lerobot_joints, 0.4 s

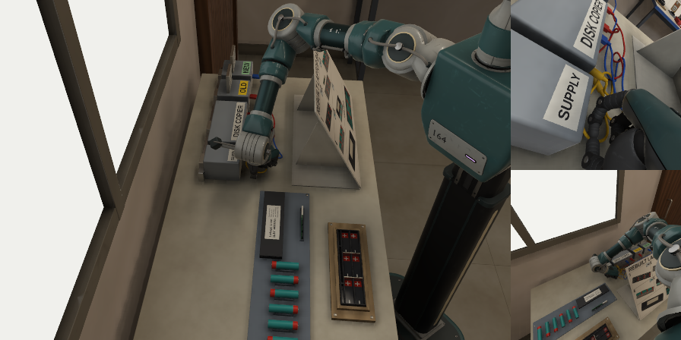R joints 34 76 -74 108 -118 95 -2, 270 -423 7, 0 1 -100, -76 -64 0, 0, tips 21 39 107, 24 51 108, 6 45 63, -10 41 57, -22 41 52. Torso joints 741. Base. Camera 826 383 1012, -40 -58 -71, -83 56 1
{"j1.pos": 33.9, "j2.pos": 76.5, "j3.pos": -74.3, "j4.pos": 108.3, "j5.pos": -117.9, "j6.pos": 94.8, "j7.pos": -2.1, "grip.pos": 0, "thumb_x.pos": 20.8, "thumb_y.pos": 39.0, "thumb_z.pos": 107.4, "index_x.pos": 24.4, "index_y.pos": 51.4, "index_z.pos": 108.5, "middle_x.pos": 6.2, "middle_y.pos": 44.7, "middle_z.pos": 63.2, "ring_x.pos": -9.7, "ring_y.pos": 41.2, "ring_z.pos": 57.0, "little_x.pos": -21.7, "little_y.pos": 41.3, "little_z.pos": 51.6, "t1.pos": 740.5, "forward.pos": 0.0, "left.pos": 0.0, "turn_left.pos": 0.0}

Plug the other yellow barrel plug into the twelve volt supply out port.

{"j1.pos": 35.4, "j2.pos": 72.9, "j3.pos": -73.5, "j4.pos": 108.6, "j5.pos": -117.6, "j6.pos": 98.7, "j7.pos": 0.0, "grip.pos": 0, "thumb_x.pos": 18.8, "thumb_y.pos": 47.8, "thumb_z.pos": 102.5, "index_x.pos": 21.0, "index_y.pos": 44.3, "index_z.pos": 103.6, "middle_x.pos": 6.3, "middle_y.pos": 44.9, "middle_z.pos": 62.4, "ring_x.pos": -10.7, "ring_y.pos": 42.6, "ring_z.pos": 55.7, "little_x.pos": -21.6, "little_y.pos": 41.9, "little_z.pos": 51.2, "t1.pos": 740.5, "forward.pos": 0.0, "left.pos": 0.0, "turn_left.pos": 0.0}
